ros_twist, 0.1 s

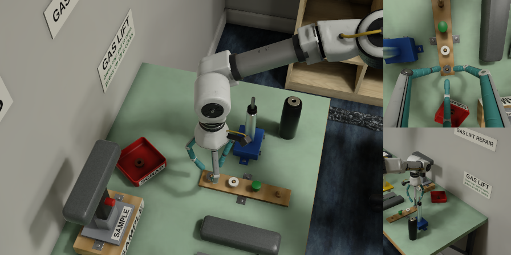R 555 84 61, 0 0 -100, -15 99 0, 37, tips 0 -25 200, 21 12 200, -22 12 199. Camera -22 435 1160, 53 -27 -80, -50 -87 -3

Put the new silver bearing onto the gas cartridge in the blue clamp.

twist: {linear: {x: -0.004, y: 0.006, z: -0.040}, angular: {x: 0.00, y: 0.00, z: 0.00}}
gripper: {position: 0.037}
thumb: {thumb_x: 0.000, thumb_y: 0.000, thumb_z: 0.000}
index: {index_x: 0.000, index_y: 0.000, index_z: 0.000}
middle: {middle_x: 0.000, middle_y: 0.000, middle_z: 0.000}
